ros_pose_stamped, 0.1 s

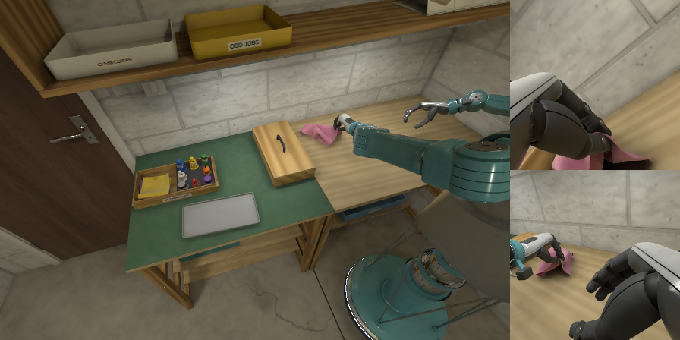R 523 -160 942, -16 75 -64, 96 26 7, 40, tips 15 19 125, 21 74 126, 4 74 126. L 686 96 860, 53 3 -85, -83 -18 -53, 0, tips 15 -39 125, 21 -49 125, 5 -47 126. Base. Camera -118 705 1609, 65 -13 -75, -26 -96 -6
right_pose: {position: {x: 0.5228, y: -0.1602, z: 0.9417}, orientation: {x: -0.540, y: -0.726, z: -0.283, w: 0.318}}
right_gripper: {position: 0.0399}
right_thumb: {thumb_x: 0.0152, thumb_y: 0.0191, thumb_z: 0.1247}
right_index: {index_x: 0.0211, index_y: 0.0740, index_z: 0.1257}
right_middle: {middle_x: 0.0043, middle_y: 0.0741, middle_z: 0.1256}
left_pose: {position: {x: 0.6857, y: 0.0955, z: 0.8598}, orientation: {x: -0.742, y: 0.610, z: -0.203, w: 0.190}}
left_gripper: {position: 0.0000}
left_thumb: {thumb_x: 0.0146, thumb_y: -0.0386, thumb_z: 0.1253}
left_index: {index_x: 0.0208, index_y: -0.0485, index_z: 0.1250}
left_middle: {middle_x: 0.0050, middle_y: -0.0471, middle_z: 0.1257}
base: {forward: 0.0000, left: 0.0000, turn_left: 0.000}

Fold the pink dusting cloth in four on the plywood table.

right_pose: {position: {x: 0.5227, y: -0.1601, z: 0.9416}, orientation: {x: -0.540, y: -0.726, z: -0.283, w: 0.317}}
right_gripper: {position: 0.0398}
right_thumb: {thumb_x: 0.0154, thumb_y: 0.0188, thumb_z: 0.1247}
left_pose: {position: {x: 0.6792, y: 0.0903, z: 0.8757}, orientation: {x: -0.743, y: 0.621, z: -0.187, w: 0.167}}
left_gripper: {position: 0.0005}
left_thumb: {thumb_x: 0.0176, thumb_y: -0.0664, thumb_z: 0.1137}
left_index: {index_x: 0.0191, index_y: -0.0312, index_z: 0.1172}
left_middle: {middle_x: 0.0051, middle_y: -0.0389, middle_z: 0.1212}
base: {forward: 0.0000, left: 0.0002, turn_left: 0.000}
